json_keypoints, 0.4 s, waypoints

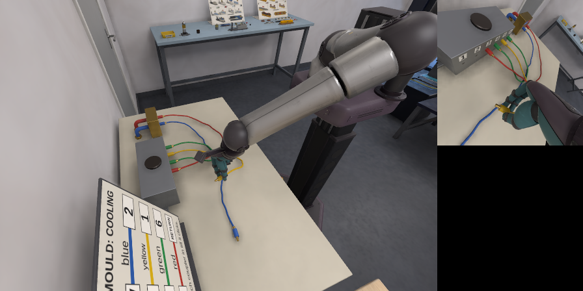R 520 119 84, -5 22 -97, 12 -97 -23, 8, tips 14 33 125, 24 56 126, 5 55 125, -11 42 56, -22 42 51. Base. Camera 673 516 648, -24 -67 -70, -94 35 -1
{"arm": {"points": [525.0, 91.7, 200.6, 517.9, 131.9, 86.9, 521.2, 105.3, 80.6], "thumb": [14.2, 32.5, 125.4], "index": [23.8, 55.7, 126.1], "middle": [5.4, 54.5, 125.4], "ring": [-10.5, 42.2, 56.2], "little": [-21.9, 41.6, 51.0]}, "base": [0.0, 0.0, 0.000]}

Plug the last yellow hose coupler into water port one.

{"arm": {"points": [536.9, 65.7, 193.4, 536.8, 106.3, 80.1, 535.6, 87.1, 74.9], "thumb": [17.6, 60.1, 115.6], "index": [21.1, 43.0, 120.9], "middle": [5.1, 43.9, 119.7], "ring": [-10.7, 42.4, 55.9], "little": [-21.5, 41.5, 51.0]}}
